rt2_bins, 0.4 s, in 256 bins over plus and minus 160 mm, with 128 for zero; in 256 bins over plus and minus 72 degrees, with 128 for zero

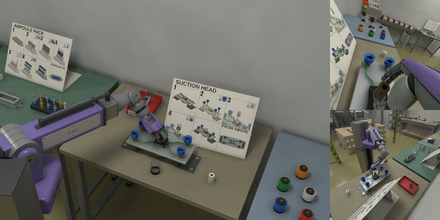R 402 -501 121, 21 -23 -95, -71 -71 2, 45, tips 15 18 122, 24 77 123, 6 77 123, -9 31 78, -18 32 70. Camera -946 -579 1392, 77 4 -64, 7 -100 3

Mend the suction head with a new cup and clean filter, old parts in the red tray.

0 128 128 128 128 128 128 174 128 132 128 128 124 128 128 122 128 128 128 128 128 128 128
